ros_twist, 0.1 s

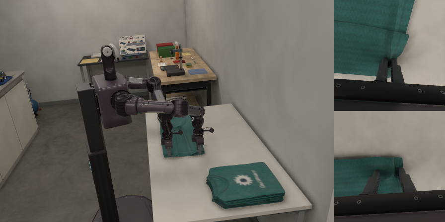R 522 -202 16, 0 0 -100, -26 -97 0, 39. L 329 -151 19, 0 0 -100, -26 -97 0, 7. Base. Camera -171 -1655 1048, 29 86 -41, 93 -35 -7

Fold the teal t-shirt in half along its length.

right_twist: {linear: {x: -0.001, y: 0.004, z: 0.000}, angular: {x: 0.02, y: -0.01, z: 0.00}}
right_gripper: {position: 0.034}
left_twist: {linear: {x: 0.000, y: 0.000, z: 0.000}, angular: {x: 0.00, y: 0.00, z: 0.00}}
left_gripper: {position: 0.006}
cmd_vel: {linear: {x: 0.000, y: 0.000}, angular: {z: 0.00}}
